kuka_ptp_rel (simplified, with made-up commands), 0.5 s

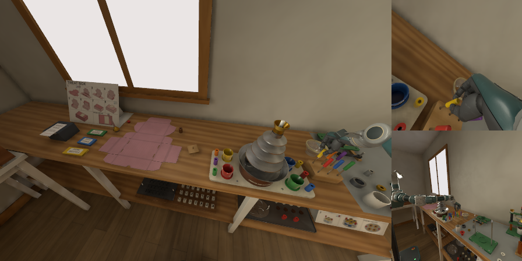R joints 80 62 -81 59 90 -50 -6, 661 -475 132, 0 0 -100, 100 4 0, 1, tips 15 34 124, 16 57 125, 7 43 71, -10 40 63, -21 39 57. Torso joints 678. Base. Camera 136 14 607, 73 18 -66, 23 -97 0

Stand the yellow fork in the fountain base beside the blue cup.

PTP_REL {A1 4.77, A2 1.94, A3 1.22, A4 6.56, A5 -3.80, A6 -6.19, A7 5.88}
GRIP(0.0)
SET_thumb({thumb_x 0.1, thumb_y 1.1, thumb_z -0.6})
SET_index({index_x 0.3, index_y -1.4, index_z -0.2})
SET_middle({middle_x 0.0, middle_y 0.1, middle_z -3.7})
SET_ring({ring_x 0.2, ring_y 0.4, ring_z -4.0})
SET_little({little_x -0.5, little_y 0.3, little_z -2.7})
